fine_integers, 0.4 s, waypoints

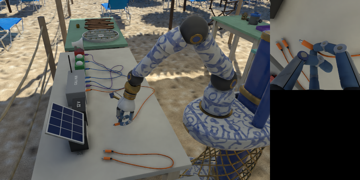R 533 -58 56, 32 10 -94, -90 -27 -33, 13, tips 0 28 101, 8 0 137, -8 0 137. Base. Camera 638 680 735, -20 -82 -54, -97 23 1
53317,-5773,5618,-22906,17021,-2880,1314,0,2826,10147,764,-7,13729,-781,8,13735,0,0,0

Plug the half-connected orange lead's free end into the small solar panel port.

61925,-2974,3889,-20400,20141,-3635,1167,0,2841,10206,-647,-191,12897,648,-192,12887,1,5,0
